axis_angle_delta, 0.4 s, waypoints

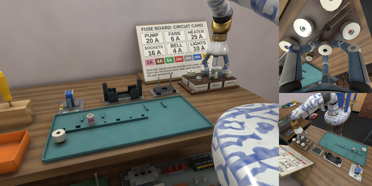R 590 -133 76, -1 2 -100, -94 -35 0, 43, tips 0 -30 146, 26 14 146, -25 14 147. Base. Camera -110 384 371, 88 -20 -43, -24 -97 -4

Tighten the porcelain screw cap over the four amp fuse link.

position: 0.0 -0.1 0.0; rotation: 0.02 -0.03 1.00 28.4; gripper: 4.5; thumb: 0.0 -0.1 0.0; index: 0.0 0.1 0.0; middle: -0.2 0.1 0.0
base: 0.0 0.0 0.0
